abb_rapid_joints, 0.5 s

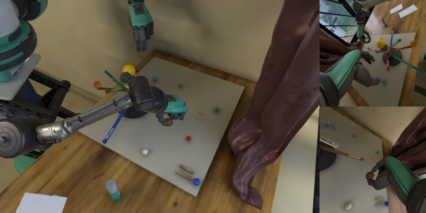R joints 63 35 -29 74 64 -78 -26, 653 -243 114, -1 0 -100, 76 66 0, 9, tips 15 30 124, 15 63 125, 6 45 65, -10 42 58, -22 41 52. L joints 125 38 -108 93 123 -52 -26, 541 40 224, 0 0 -100, -32 95 1, 56, tips 15 -11 124, 24 -83 126, 6 -82 125, -10 -40 66, -22 -39 60. Torso joints 189. Base. Camera 631 -669 641, -1 68 -74, 100 1 0
T_ROB_R: MoveAbsJ [63.0,35.1,-28.7,74.3,64.3,-78.1,-25.5], vmax, fine, tool0;
T_ROB_R: g_MoveTo 8.8;
T_ROB_R: Set_thumb [15.0,30.0,123.9];
T_ROB_R: Set_index [15.3,63.0,125.3];
T_ROB_R: Set_middle [6.3,44.7,64.5];
T_ROB_R: Set_ring [-9.7,41.7,57.8];
T_ROB_R: Set_little [-21.8,41.5,52.1];
T_ROB_L: MoveAbsJ [125.0,38.4,-108.4,93.2,123.5,-52.1,-25.6], vmax, fine, tool0;
T_ROB_L: g_MoveTo 56.1;
T_ROB_L: Set_thumb [14.6,-11.3,124.4];
T_ROB_L: Set_index [23.8,-82.6,125.6];
T_ROB_L: Set_middle [6.1,-82.2,125.1];
T_ROB_L: Set_ring [-10.1,-40.0,66.2];
T_ROB_L: Set_little [-21.6,-39.4,59.7];
Set_torso [189.0];
Set_base [0.0,0.0,0.0];

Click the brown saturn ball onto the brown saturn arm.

T_ROB_R: MoveAbsJ [69.8,26.6,-32.2,67.4,64.4,-80.0,-30.3], vmax, fine, tool0;
T_ROB_R: g_MoveTo 0.0;
T_ROB_R: Set_thumb [15.2,37.5,122.2];
T_ROB_R: Set_index [16.2,56.4,123.4];
T_ROB_R: Set_middle [6.2,44.7,64.4];
T_ROB_R: Set_ring [-9.8,41.1,58.4];
T_ROB_R: Set_little [-21.3,40.7,52.7];
T_ROB_L: g_MoveTo 55.6;
T_ROB_L: Set_thumb [14.6,-11.8,124.4];
T_ROB_L: Set_index [23.8,-82.6,125.7];
T_ROB_L: Set_middle [6.1,-82.1,125.3];
T_ROB_L: Set_ring [-10.0,-40.0,65.7];
T_ROB_L: Set_little [-21.4,-39.5,59.7];
